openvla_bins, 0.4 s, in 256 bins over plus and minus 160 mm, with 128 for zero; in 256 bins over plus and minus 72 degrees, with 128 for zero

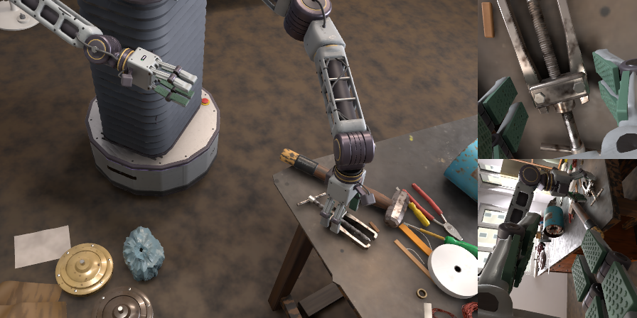R -134 -173 1126, 90 44 -4, -21 50 84, 46. L 258 140 1161, 2 71 70, -64 55 -53, 80. Camera 996, 10 -62 -78

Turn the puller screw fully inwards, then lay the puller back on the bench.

128 128 128 128 128 128 106 124 82 91 128 128 128 182
